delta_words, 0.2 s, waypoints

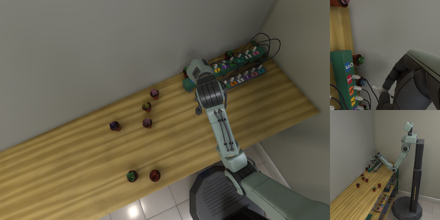R 119 610 412, 54 69 48, -68 2 74, 0, tips 22 42 129, 24 66 132, 8 53 81, -14 50 71. Base. Camera 840, -10 92 37, 99 11 0

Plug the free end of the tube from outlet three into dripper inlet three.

R left 17 up 1 away 36 tipaway 6 cw 3 tipright 7 open 1t502517491i504483488m500500498r500500501 B500500500
